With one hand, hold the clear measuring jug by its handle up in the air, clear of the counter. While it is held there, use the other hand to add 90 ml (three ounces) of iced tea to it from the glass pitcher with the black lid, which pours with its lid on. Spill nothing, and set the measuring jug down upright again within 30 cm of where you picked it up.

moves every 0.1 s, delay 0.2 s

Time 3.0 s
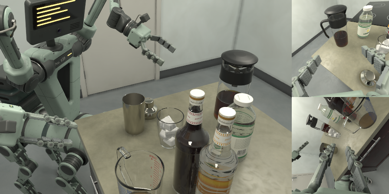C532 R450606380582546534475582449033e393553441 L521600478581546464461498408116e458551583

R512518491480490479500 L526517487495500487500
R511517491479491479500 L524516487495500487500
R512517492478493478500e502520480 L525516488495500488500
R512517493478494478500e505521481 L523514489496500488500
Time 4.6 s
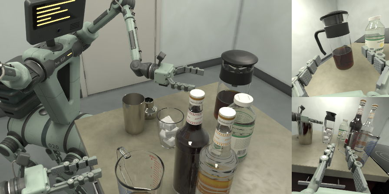C532 R464626371592500539539500408033e389579415 L547616465592500460460500408116e474571560

R510497505 L518497493
R515496508 L527495489
R520496510e515495507 L533496486
R524496511500499500500e524495509 L535496484e514525492
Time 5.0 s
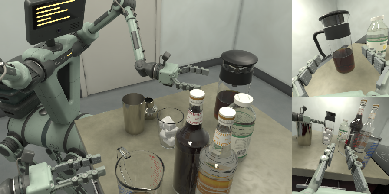C532 R468625373592500539539500408033e390578415 L552615463592500460460500408116e475572559

R525496512e521496508 L536498484e516529491
R522498510e518497507 L537499485e511528487
R516500507e517499507 L530500486
R512501505e515500506 L522500489
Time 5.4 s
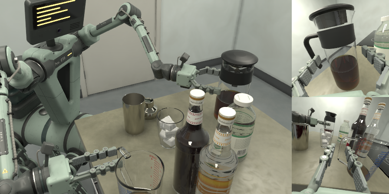C532 R478624378592500540540500408033e398576419 L569614456592500460460500408116e480582554

R509500504e511500505 L515500493e506518493
R507499503 L511500495e507517497
R504500502 L508500497e504511498
hold
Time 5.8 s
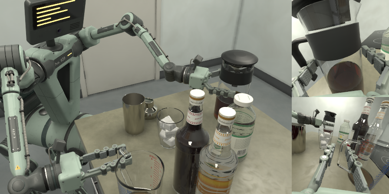C532 R483624380592500540540500408033e404575421 L578614452592500460460500408116e482592549

R500500500
R500500500500500500467 L499500500500500500460
L500500500500500500460
L500500500500500500460
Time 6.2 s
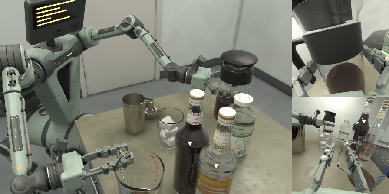C532 R484624380592500540540500408033e405575422 L579614451592500460460500408116e483594549

hold
L500500500500500500460
L500500499500500500460
R500500500 L500500499500500500490
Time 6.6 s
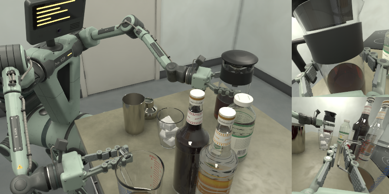C532 R484624380592500540540500408020e405575422 L579614452592500460460500408101e483594549

L500500499500500500490
L500500499500500500490
hold
hold
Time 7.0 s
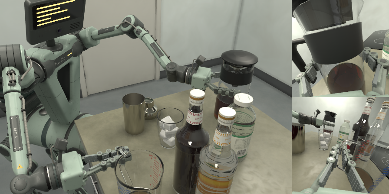C532 R484624380592500540540499408009e405575422 L579614451592500460460500408101e483594549

hold
hold
R500496500 L500497499
R500491500 L500493499
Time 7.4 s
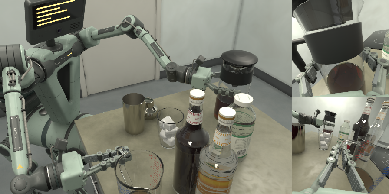C532 R484624380592500540540499408009e405575422 L579614451592500460460500408101e483594549

R499484501 L499487500
R498477502 L498479502
R497470505 L496470504
R495466508 L494466504500501500500
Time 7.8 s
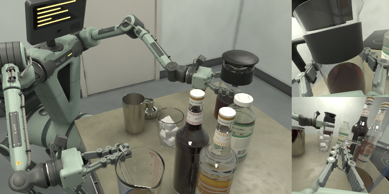C532 R484620380592500540540501408009e404573423 L579612451591501460460500409101e483594549

R492464513499498499500 L490465504500502500500
R489461519499496499500 L487465505500503499500
R487461525499495499500 L482466506500504499500
R485463531499493499500 L479467507501504499500
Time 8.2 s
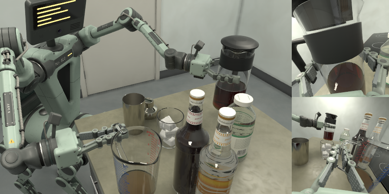C532 R482605384591501541541501409009e401566429 L576599452591501458458500409101e481587552

R484468536500492499500 L477468507505505497500
R484473540500491499500 L477471507508505496500
R487478543499490499500 L478475507510504494500
R490481545499490499500 L480478507511503494500
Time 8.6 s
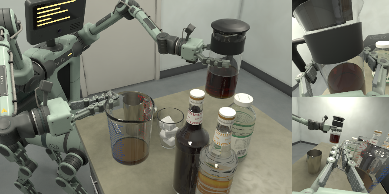C532 R476590399587500550550501413009e396555439 L567587454587500451451506413101e478576560

R494485548499491499500 L482481505511503494500e494487515
R498488549499492499500e507487532 L484481506510503493500e496490514
R503491550499492499500e512489534 L484483506510503493500
R507494549500493500500 L484484505511503493500e491488511
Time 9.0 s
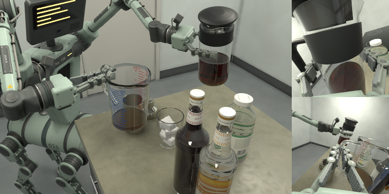C532 R472584416580500560560500420009e393548451 L559579457585501447449522417101e474567567

R510495546500495499500 L483484504511503493500e495491512
R513496543499496499500e512494531 L483485505511503493500
R514498537e520498532 L484486505511503493500
R514499531500498500500e515500527 L485486504511503492500
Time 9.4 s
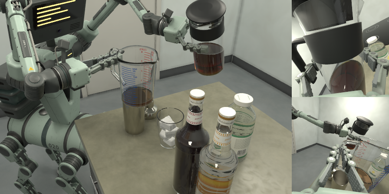C532 R476581440573500568568500427009e396543465 L552573459582501443448542426101e471563572

R512498525 L484486504510502492500e491491508
R510498520 L483486504511502493500e496494511
R507498515499500499500e506500514 L484486504511502493500e497496511
R504499511e508502513 L485487504511503492500e497496510
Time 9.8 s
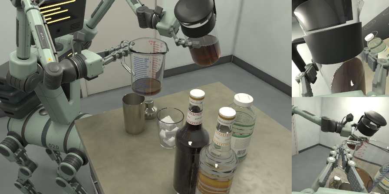C532 R482580452572500570570501428009e403543477 L545568461580501440451559435101e466558576

R502499505e505501507 L484488503511503491500e493494509
L484488503510502491500e493493508
L483488503510502492500e494495508
L483489503510502493500
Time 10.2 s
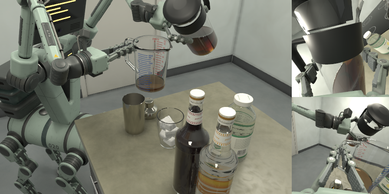C532 R485581456572500570570500428009e405543482 L539564462578501438457573447101e464556581

R499499501 L486491502509502493500
L487493501508502493500
L489495500507501495500
L490496499505501496500
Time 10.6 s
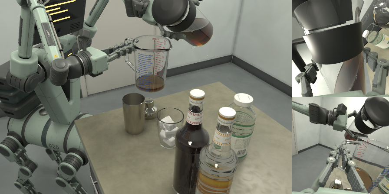C532 R485580456572500570570500428009e405543482 L533560463577501436463582457101e461553584

L491498498504501497500
L493500498503500498500
L496499499503500498500
hold
